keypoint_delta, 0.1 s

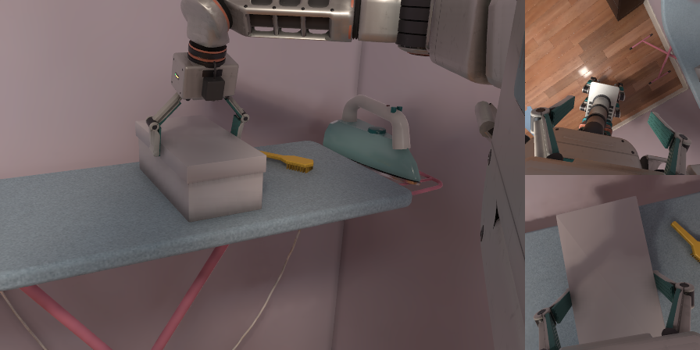R -111 325 987, -12 97 23, 88 0 47, 144. L -72 10 331, 0 100 0, 29 0 96, 144. Camera 1281, 1 35 94, 100 -4 0

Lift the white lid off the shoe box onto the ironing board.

R501499499505500504494500498 L500500500
